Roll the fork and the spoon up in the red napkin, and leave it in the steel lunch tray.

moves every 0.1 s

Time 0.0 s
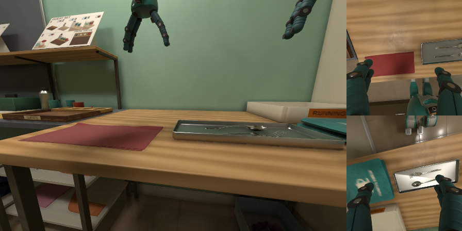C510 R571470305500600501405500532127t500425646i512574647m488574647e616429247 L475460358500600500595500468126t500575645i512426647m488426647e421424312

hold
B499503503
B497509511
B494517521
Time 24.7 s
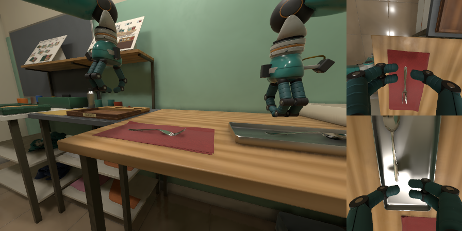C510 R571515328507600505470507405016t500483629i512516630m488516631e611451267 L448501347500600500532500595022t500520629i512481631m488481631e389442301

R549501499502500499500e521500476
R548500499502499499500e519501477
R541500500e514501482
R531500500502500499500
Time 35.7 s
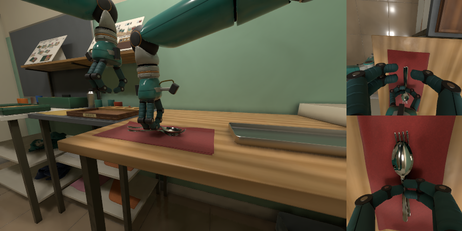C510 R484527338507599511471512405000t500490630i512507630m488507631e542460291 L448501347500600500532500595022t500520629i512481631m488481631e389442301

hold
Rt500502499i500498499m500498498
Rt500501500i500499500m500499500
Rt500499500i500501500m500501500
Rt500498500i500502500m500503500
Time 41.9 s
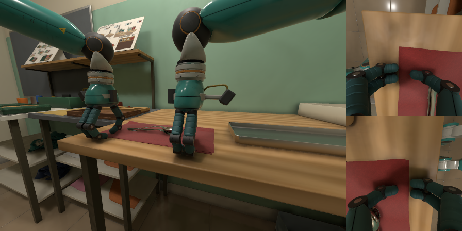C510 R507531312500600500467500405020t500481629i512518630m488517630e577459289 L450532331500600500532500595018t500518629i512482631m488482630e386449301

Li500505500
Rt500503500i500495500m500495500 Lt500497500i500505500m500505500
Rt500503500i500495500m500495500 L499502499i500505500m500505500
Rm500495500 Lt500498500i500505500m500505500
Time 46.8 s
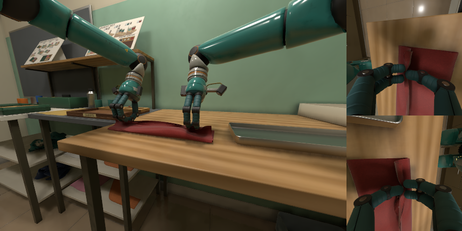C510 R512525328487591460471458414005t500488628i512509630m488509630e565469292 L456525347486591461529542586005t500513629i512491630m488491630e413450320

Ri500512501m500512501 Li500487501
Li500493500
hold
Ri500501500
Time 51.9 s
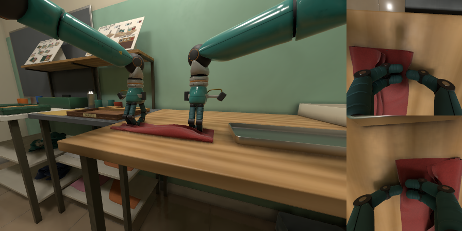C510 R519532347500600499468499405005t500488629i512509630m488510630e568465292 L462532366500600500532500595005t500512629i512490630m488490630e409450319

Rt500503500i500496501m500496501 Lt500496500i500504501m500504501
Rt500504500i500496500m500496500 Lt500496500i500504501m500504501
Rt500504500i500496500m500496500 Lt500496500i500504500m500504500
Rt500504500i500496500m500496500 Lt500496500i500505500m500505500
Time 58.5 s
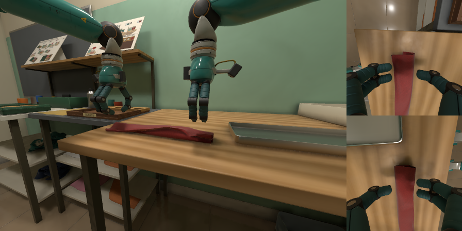C510 R516519326500600500468500405047t500467630i512531631m488532631e580453287 L451519347500600500533500594047t500532630i512468632m488468632e391445304

R502528505m500502501e499512503 L502528504
R501526502 L501526502
R500521500 L500522500
R500516500 L500516500500500500500
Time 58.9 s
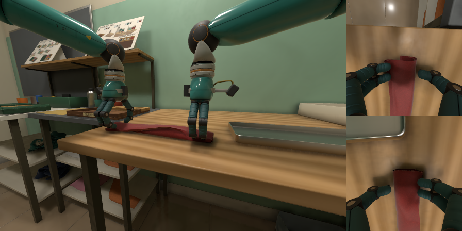C510 R517529327501600500468500405050t500466631i512533632m488533632e580458288 L451529348500600500533500594050t500534632i512467633m488467633e393448307

R500508500 L500509500
hold
R500500500 L500501500
hold
Rt500504499i500496499m500496499 Lt500495498i500504498m500504498
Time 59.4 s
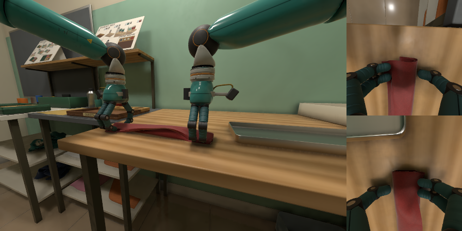C510 R517530327500600500468500405050t500466631i512533632m488533632e580460289 L452530348500600500533500594050t500534632i512467632m488467633e393449308

Rt500505499i500495499m500495499 Lt500494498i500505498
Lt500495498m500504498
Rt500504500i500494500m500494500 Lt500498499i500505499m500504499
Rt500506500i500495500m500495500 Lt500493500i500505500m500505500
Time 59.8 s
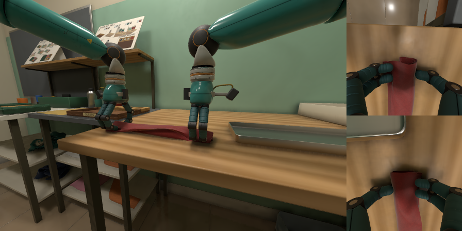C510 R517530327500600500468500405039t500472630i512527631m488527631e580460288 L452530348500600500533500594040t500529629i512472631m488472631e393449308

R500501500i500495500m500495500 L500501500i500505500m500505500
Ri500495500m500495500 Lt500495500i500505500m500505500
R500501500t500502500i500495500m500495500 L500501500i500505500m500505500
R500501500t500502500i500495500m500495500 L500501500t500499500i500505500m500505500
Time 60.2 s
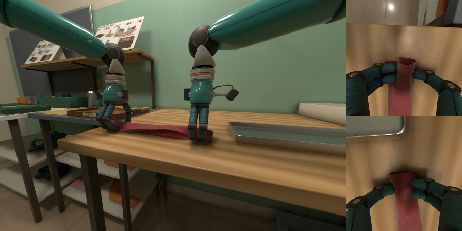C510 R517530327500600500468500405028t500476630i512521631m488521631e580460289 L452531348500600500533500594028t500523630i512478630m488477631e393449308

Rt500502500i500495500m500495500 Lt500499500i500505500m500505500
R500501500t500503500i500495500m500495500 L500501500t500498500i500505500m500505500
Rt500504500i500495500m500495500 Lt500497500i500505500m500505500
R500501500t500504500i500495500m500495500 L500502500t500496500i500505500m500505500
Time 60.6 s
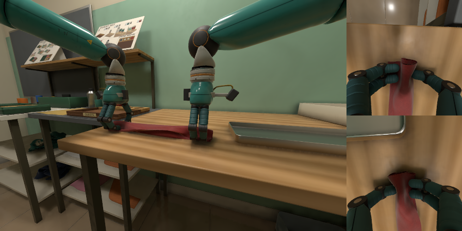C510 R517530327500600500468500405019t500480630i512516631m488516630e580460289 L452531348500600500533500594021t500521630i512484630m488483630e393449308

Rt500504500i500495500m500495500 Lt500496499i500505500m500505500
Rt500504499i500495500m500495500 L500501500t500501499i500505500m500505500
Rt500504499i500495500m500495500 L500500501t500502500i500504501m500504501
Rt500505499i500495500m500495500 Li500504500m500504500
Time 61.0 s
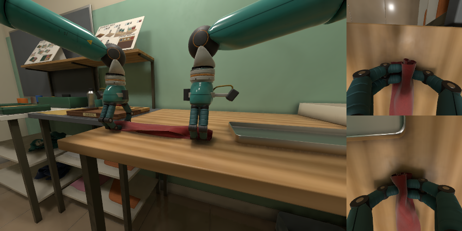C510 R517530326500600500468500405010t500483630i512510631m488511630e580460289 L452531348500600500533500594015t500521629i512489630m488488630e393449308

Ri500495500m500495500 L500501501i500504500m500505500
Rt500505500i500495500m500495500 Li500505500m500505500
Rt500500499i500495500m500495500
Ri500494500m500500499 Li500504501m500504501
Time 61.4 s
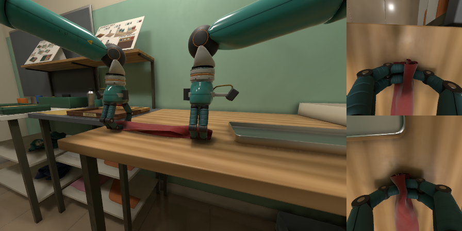C510 R517530326500600500468500405006t500484630i512507631m488508631e580460289 L452531348500600500533500594011t500522630i512493630m488493630e393449308

Rt500500499i500494499m500501499 Li500504500m500505500
Ri500494499 Li500505500m500505500
Rt500504499i500499499m500497500 Li500505500m500505500
Rt500506498i500498498m500495499 Lt500494499i500501500m500501500
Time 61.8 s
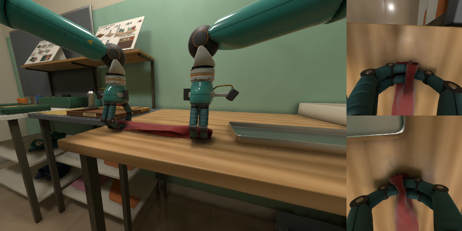C510 R517530326500600500468501405006t500484630i512504631m488509630e580460289 L452531348500600500533500594008t500522630i512497630m488497630e393449308

Rt500507497i500497497m500494498 Lt500491498i500501499m500502499
Rt500507497i500496497m500495498 L499501500t500489496i500503498m500503498
Lt500490496m500504498
hold
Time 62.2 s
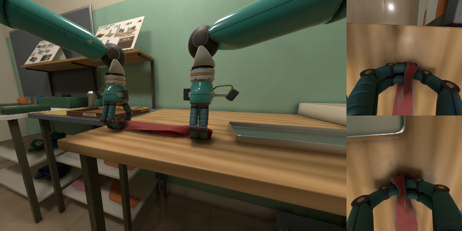C510 R517530327500600500468501405003t500486629i512505631m488507630e580460289 L452531348500600500533500594004t500518630i512497630m488497630e393449308

L500501500
Li500505498
Lt500492496m500505498
hold
R500500500
R500497500 L500497500
R500492500 L500492500
R500487501m500496498 L500487500t500492496
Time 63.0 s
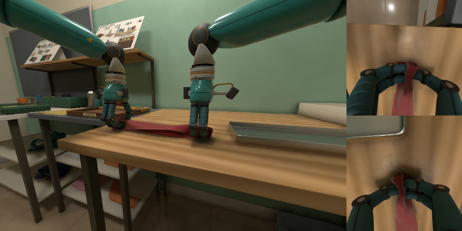C510 R517529326500600500468500405002t500486629i512505631m488506630e580459288 L452529348500600500533500594003t500518630i512497630m488497631e393448307

R500483501t500506497i500495497 L501482500
R500481500 L501479499t500492496
R499479501 L501479500
R499479501e498487498 L501479500499499500500
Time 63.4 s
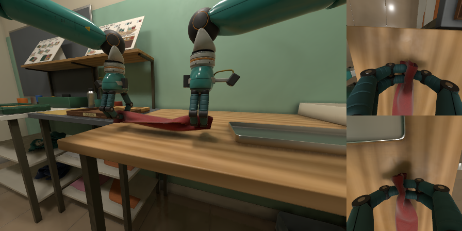C510 R516521327500600500468501405002t500486629i512505631m488506630e579455288 L452521348500600500533500594003t500517631i512497630m488497631e392447306

R499480500e500487497 L501479500
R500486500e500492498 L501486500
R500495500499501500500e500497499 L501495500t500492496
L500499500
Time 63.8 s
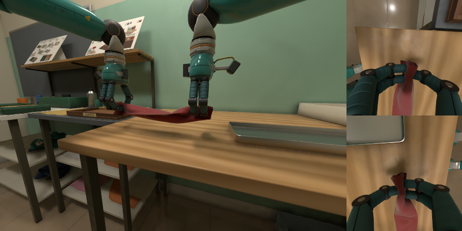C510 R516515327500600500467500406002t500486629i512505631m488506630e579452287 L452515348500600499532501595003t500517631i512497630m488497631e392445306

hold
hold
hold
R512499498 L511499498
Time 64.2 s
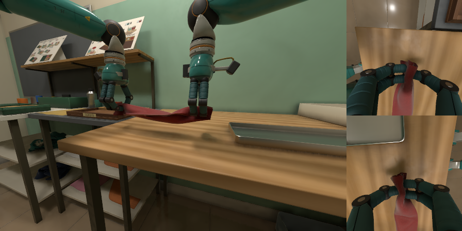C510 R516515327500600500467500406002t500486629i512505631m488506630e579452287 L452515348500600499532500595003t500517631i512497630m488497631e392445305

R525497496 L524498497
R536496495 L536496495
R542496494 L543496494e530491518
R546496493e537496480 L546496493e534490518
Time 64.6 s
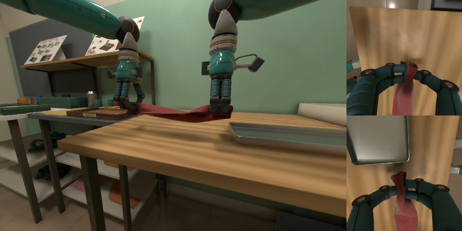C510 R530514325500600500467500406002t500486629i512505631m488506630e591452282 L466514346500600499532501595003t500517631i512497630m488497631e402443312

R547496492e536496477 L547496493e537492518
R547498492e534498476 L548497494e539494517
R548499492e532500475 L548499493
R548499493e530501474 L547499493
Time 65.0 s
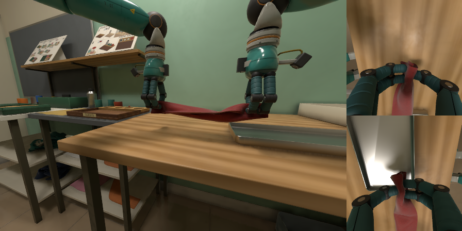C510 R551513321500600500467500406002t500486629i512505631m488506630e606451272 L487513343500600499532501595003t500517631i512497630m488497631e418440319

R548499493e528501473 L548499493
R548500492e526501472 L548499493
R548500492e523502473 L548500493
R548500493e521503473 L547500494
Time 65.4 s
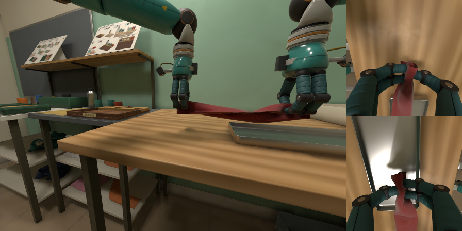C510 R572513318500600500467500406002t500486629i512505631m488506630e618451260 L508513340500600499532501595003t500517631i512497630m488497631e437439323

R547499493e519500472 L548500494
R547500493e516500474 L548500493
R548500493e514500475 L547500493
R548501492 L547501493
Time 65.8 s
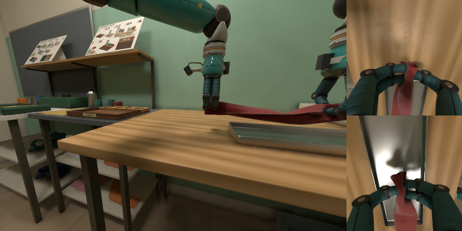C510 R593513315500600500467500406002t500486629i512505631m488506630e625452248 L529513337500600499532501595003t500517631i512497630m488497631e457441323

R547502492 L547502493
R546504493 L546505494
R544506493 L544507494501500500500
R537506494 L537507494
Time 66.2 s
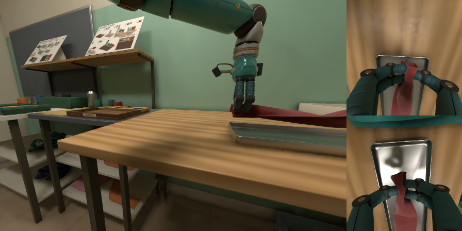C510 R613515312500600500467500406002t500486629i512505631m488506630e629454240 L549515334499600499532501595003t500517631i512497630m488497631e478446319

R528506496 L528506496
R515503498 L514503498
hold
R500499500 L500499501
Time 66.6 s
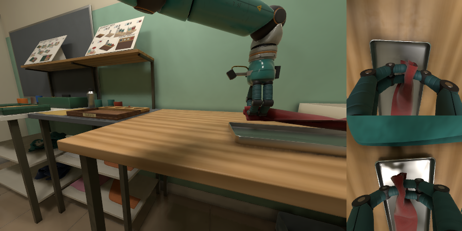C510 R620516311500600500467500406002t500486630i512505631m488506630e630455237 L557517333499600499532501595003t500517631i512497630m488497631e485449315

hold
L500500500
hold
hold
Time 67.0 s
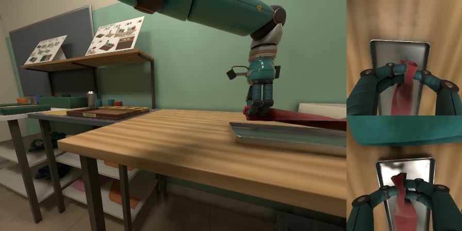C510 R620516311500600500467500406002t500486629i512505631m488506630e630455237 L557517333500600499532501595003t500517631i512497630m488497631e485449315

R499508501 L498508499
R499516502e499501503 L497516497
R499519500 L497519497
R498517499 L497518497
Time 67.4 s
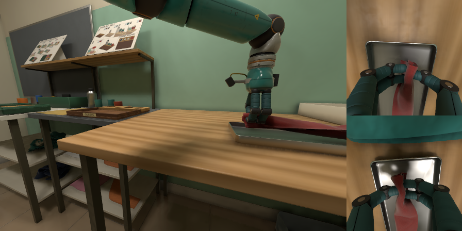C510 R620522311500600500467500406002t500486629i512505631m488506630e630455238 L556523332499600500532501595003t500517631i512497630m488497631e484451317

R498515497 L498516496
R499513496 L499514496
R499511496 L499511497
R499508498 L499509498
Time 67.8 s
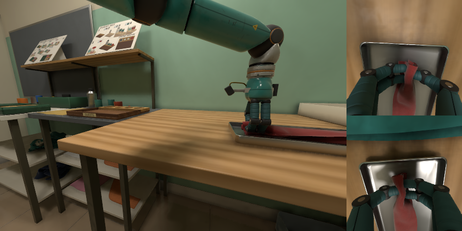C510 R619528310500600500467500406002t500486629i512505631m488506630e631457237 L555528331500600500532501595003t500517631i512497630m488497631e484454317

R500504499
L500501499
Lm500505497
hold
Ri500495498 Li500505498
Rt500501498i500502499m500502500 Lt500497497i500498500m500498499
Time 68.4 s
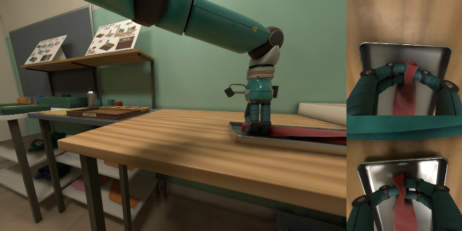C510 R619528310500600500467500406002t500486629i512505631m488506630e631457237 L555529330500600500532501595003t500517631i512497630m488497631e484454318

Rt500492500i500514500m500514501 Lt500505499i500485501m500485501
Rt500485501i500520500m500521501 Lt500511500i500480500m500481500
Rt500484502i500521500 Lt500513500i500481500m500477500
Rt500490501i500514500m500512500 Lt500509500i500485500
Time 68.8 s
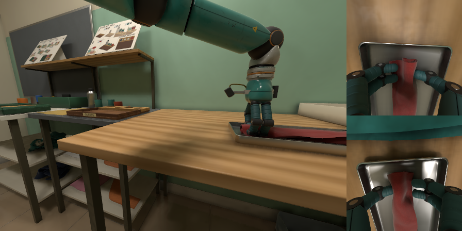C510 R619528310500600500467500406035t500473630i512524631m488524631e631457237 L555529330500600500532501595032t500527630i512479631m488478631e484454318

Ri500507500 Lm500491500
Rt500499500
Lt500505503i500504499m500503499
Rt500500499 Lt500502504i500507499m500505499
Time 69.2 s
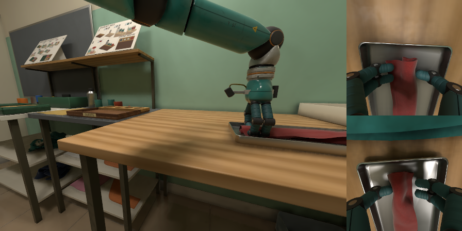C510 R619528310500600500467500406041t500470630i512528631m488527631e631457237 L555529330500600500532501595041t500532631i512474631m488473630e484454318

Lt500499500i500499500m500499500
hold
R499499500 L500499500t500497497
R499494500 L500494500
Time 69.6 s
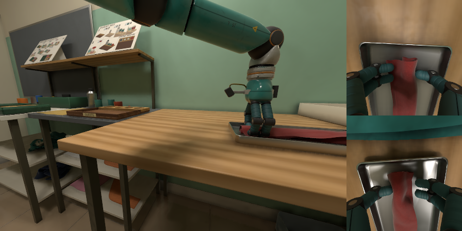C510 R619528310500600500467500406040t500471629i512528631m488528631e631457237 L555529330500600499532501595040t500529630i512473631m488472631e484454318

R500487500 L500487501
R500478500 L500478501
R501472500 L499471500
R501469497 L497468498
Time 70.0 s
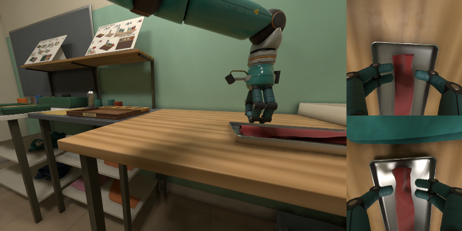C510 R619518310500600500467500406041t500471629i512528631m488528631e631455236 L555518331500600500532500595040t500529630i512472631m488472631e483450317

R502468493 L494468495e491477497
R504469488 L490469493
R505471484 L486471491
R506473482 L484472490
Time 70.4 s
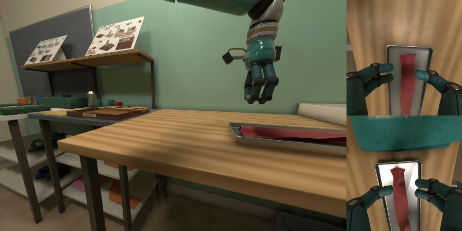C510 R621505304500600500467500406041t500471629i512528631m488528631e631451231 L550506327500600500532500595040t500529630i512472631m488472631e478441316

R506475483 L485474490
R503484489 L491484493
hold
L500500500
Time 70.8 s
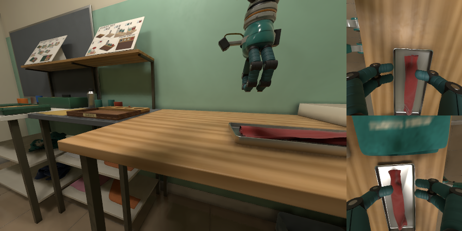C510 R622500300500600500467500406041t500471629i512528631m488528631e632450226 L547500325500600500532500595040t500529630i512472631m488472631e473436316

hold
hold
hold
hold
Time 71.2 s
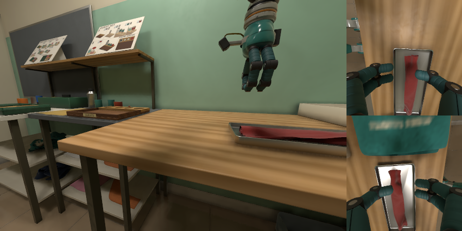C510 R622500300500600500467500406041t500471629i512528631m488528631e632450227 L547500325500600500532500595040t500529630i512472631m488472631e473436316

hold
hold
hold
hold
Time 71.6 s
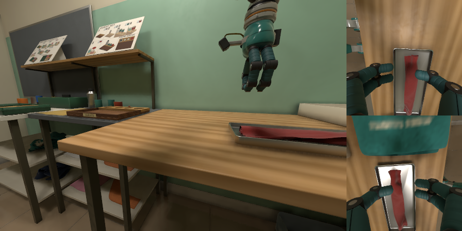C510 R622500300500600500467500406041t500471629i512528631m488528631e632450227 L547500325500600500532500595040t500529630i512472631m488472631e473436316

done
